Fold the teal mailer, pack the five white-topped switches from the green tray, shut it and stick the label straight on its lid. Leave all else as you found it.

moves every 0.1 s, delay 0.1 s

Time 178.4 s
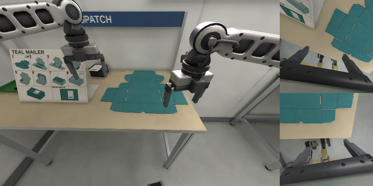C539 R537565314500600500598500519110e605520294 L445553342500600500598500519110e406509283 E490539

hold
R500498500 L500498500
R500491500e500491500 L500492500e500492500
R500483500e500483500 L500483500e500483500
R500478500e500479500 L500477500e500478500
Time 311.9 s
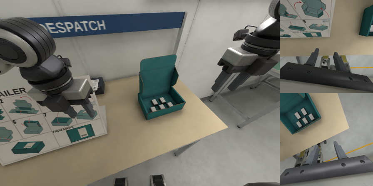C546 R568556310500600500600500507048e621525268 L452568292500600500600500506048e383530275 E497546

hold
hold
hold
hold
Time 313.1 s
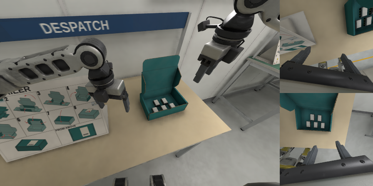C546 R553553328504599515572487569060e609523286 L478582310508600496596491472099e405539294 E497546

R469494537507462496500e478493522 L550527537499520494500
R470494537508462496500 L547526536501521493500
R470494536508461495500 L534521531508527492500
R470494536508461495500 L520515525516533490500e504506500
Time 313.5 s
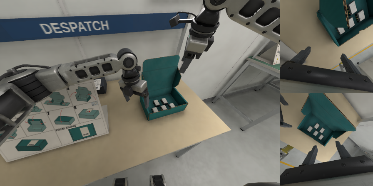C546 R539550344499597526520475595060e599521296 L497593325516599494579484440099e422545300 E497546

R469494536508461496500 L511510521520536488500
R472494534507464496500 L506508518521535488500
R483496521505478498500 L506512515517527491500
R495499507 L507516512511518494500
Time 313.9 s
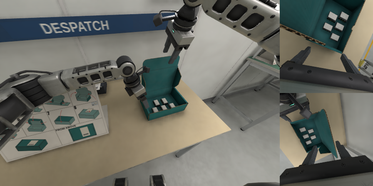C546 R528548357490594532472467590060e590521302 L502598333532594509538496408099e418549298 E497546

L506511507506509497500
R501500500 L502504503
hold
hold
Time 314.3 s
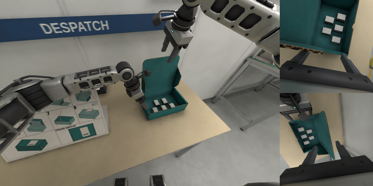C546 R528548357489594533472466590060e590521302 L503601335536593512530500405099e418551298 E497546

R499510503 L501505500
R498520506 L502511500
R497524508 L501513500
R498522506 L500512500
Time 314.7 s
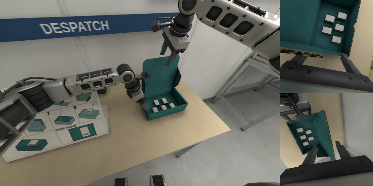C546 R527555360489594533472466590060e590524302 L503605335536593512531500405099e419553297 E497546

R499514501 L500512500
R501505497500500500460 L499516500
R502501498500500500460
R501501500500500500460 L499517500
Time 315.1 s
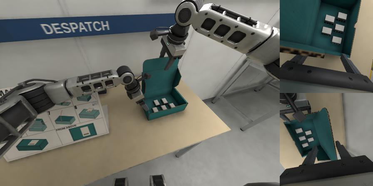C545 R527558359489594533472465589030e591526303 L504605336538592512530500405099e419554298 E497546

R501501502499500500470
hold
hold
R501500503504500501500e505498497
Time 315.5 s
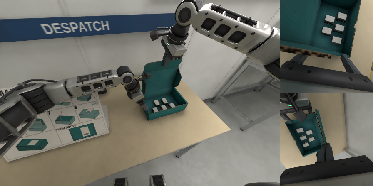C545 R527559359490594531471467590002e590526303 L504605336538592512530500405099e419554298 E497546

R502503501517500505500e524505485
R503506499531501509500
R503508499535501510500
R502509501532500510500e530519473 Le503505499
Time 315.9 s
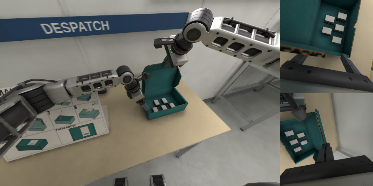C545 R527560358480574564478433571002e603532294 L504605336538592512530500405099e418554298 E497546

R502510502530500509500
R502510503528500509500
R501511505526500508500
R501511505525500508500
